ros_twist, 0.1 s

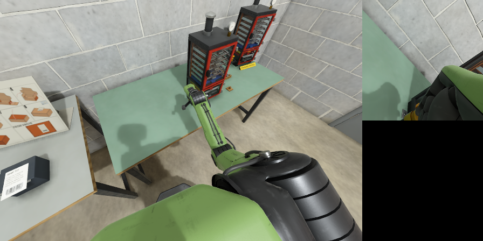R 645 -294 828, 36 -29 -89, 93 6 36, 0, tips 21 44 81, 17 46 124, 6 44 74, -10 40 66. Base. Head -22 55. Camera 117 -27 1389, 53 -21 -82, -37 -93 0

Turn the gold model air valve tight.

twist: {linear: {x: 0.063, y: 0.006, z: -0.008}, angular: {x: 0.00, y: 0.00, z: 0.00}}
gripper: {position: 0.000}
thumb: {thumb_x: 0.000, thumb_y: 0.000, thumb_z: 0.000}
index: {index_x: 0.000, index_y: 0.000, index_z: 0.000}
middle: {middle_x: 0.000, middle_y: 0.000, middle_z: 0.000}
ring: {ring_x: 0.000, ring_y: 0.000, ring_z: 0.000}
cmd_vel: {linear: {x: 0.000, y: 0.000}, angular: {z: 0.00}}
head: {pan: 0.00, tilt: 0.00}
